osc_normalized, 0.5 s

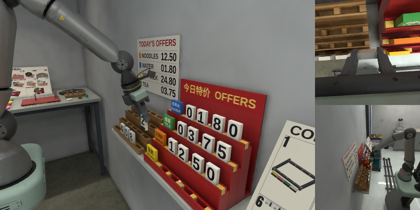R 497 -70 158, 34 1 -94, 1 -100 0, 35. Base. Camera 184 -683 408, 50 82 -28, 85 -52 0

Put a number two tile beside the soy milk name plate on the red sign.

[-0.065, -0.705, -0.063, 0.000, 0.000, 0.000, 0.53, 0.000, 0.000, 0.000]
